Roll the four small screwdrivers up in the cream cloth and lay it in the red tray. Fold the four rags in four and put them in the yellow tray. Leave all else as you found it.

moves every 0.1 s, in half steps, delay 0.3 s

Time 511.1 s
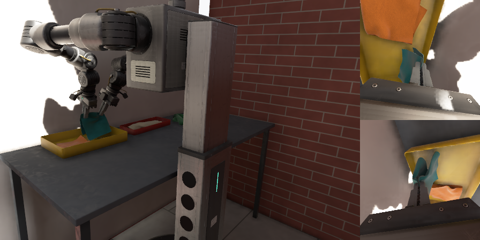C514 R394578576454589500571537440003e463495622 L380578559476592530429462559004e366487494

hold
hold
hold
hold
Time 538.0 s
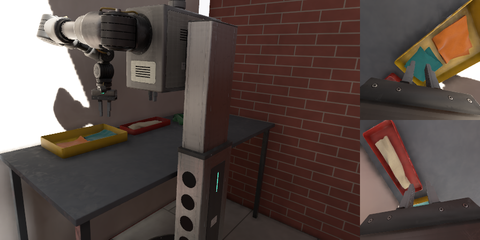C514 R460562605499600498570500428029e501470645 L409573549499600499400499503026e374479507

R461518496503516500500 L484492513500534500500e505478504
R460518497503516500500 L484492513500534500500
R463518497501516498500 L485494511500532500500
R471514496500512500500 L488494508500524500500
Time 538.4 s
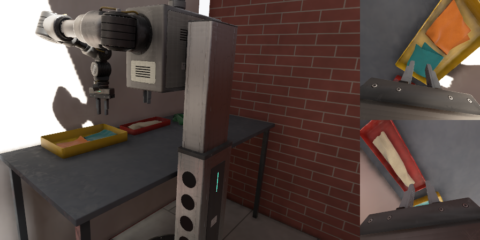C514 R452565604499600498561499421029e493472643 L405571551500600500404500527029e374476507

R483510498500508500500 L493498505500514500500
L496500502500506500500
L500500500500502500500
hold
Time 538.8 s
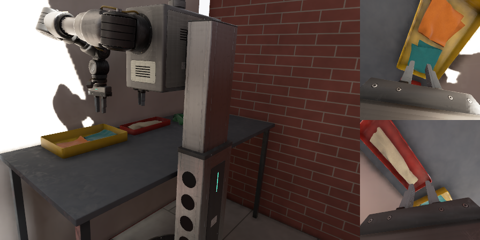C514 R445568604500600500552499415029e486474640 L402569553500600500412500547029e374473507

hold
hold
B500500502
B498500506
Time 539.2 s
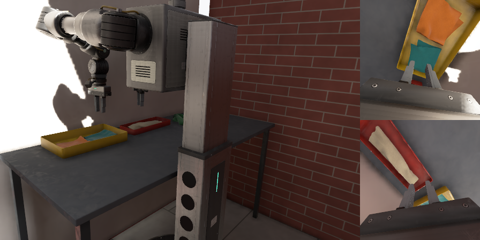C514 R444569604500600500551500414029e486475639 L402569554500600500413500549029e374473507

B496500514
B493500521
R498500496 B492500528
L498502496 B490500533
B488500540
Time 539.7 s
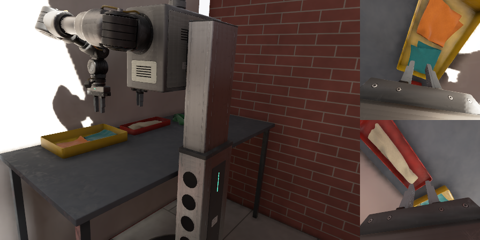C514 R442569602500600499552499415029e484475639 L401569552500600499412500547029e375473504

B485499547
B484499552
B482499558
R500502497 B481499563
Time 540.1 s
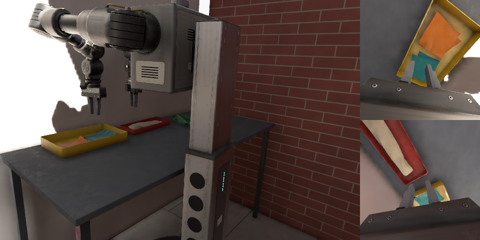C514 R435569593500600500561499421029e472475633 L399569538500600499408500538029e377473489

L501502498 B479499570
B478499573
R501500498 B477498577
B477498581
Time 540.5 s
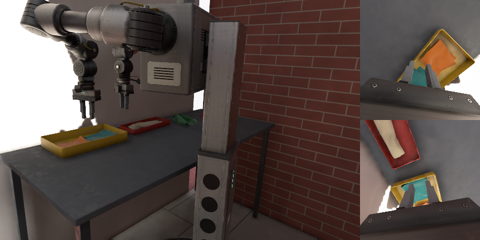C514 R425569576500600500573500432029e455475622 L399569516500600500402500522029e386473463

B476498584
B475498584
R500502500 B475498585
B475498585
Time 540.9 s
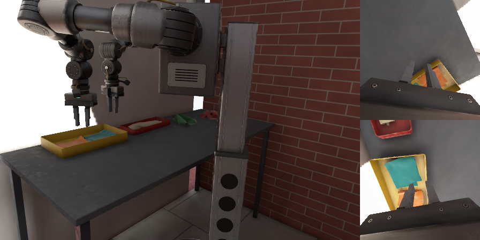C514 R417569551500600500587500450029e435475603 L405569487500600500400500500029e404473432

B475498586
L500502500 B474498587
B475498585
B476498584
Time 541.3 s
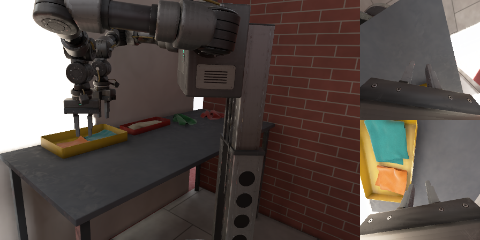C514 R414569522500600500596500473029e419475577 L419569457500600500403500475029e431473404

B477498580
B477498578
B478498575
B480498570
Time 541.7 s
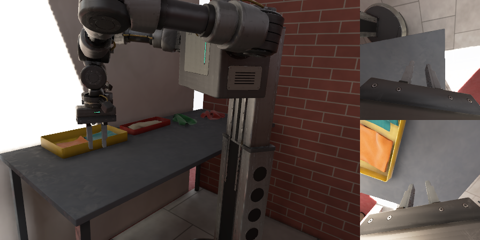C514 R420569490500600500600500501029e409475541 L443569429500600500414500449029e473473380

B481498566
B482498560
L499502502 B484498555
R500502503 B486498547
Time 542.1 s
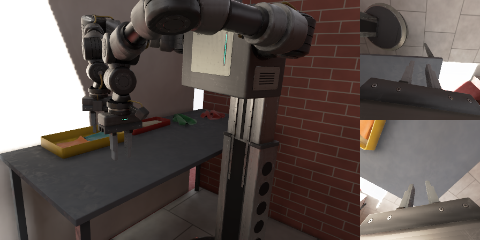C514 R429569470500600500598500520029e409475521 L463569414500600500425500434029e498473373

B488498541
B490499536
R499502502 L499502502 B492499528
B494499522
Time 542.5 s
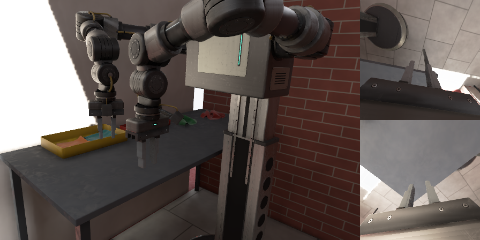C514 R440569455500600500593500536029e411475502 L482569405500600500437500422029e523473370

B496499515
R499502502 L496502502 B499499508
B496499504
B489499503
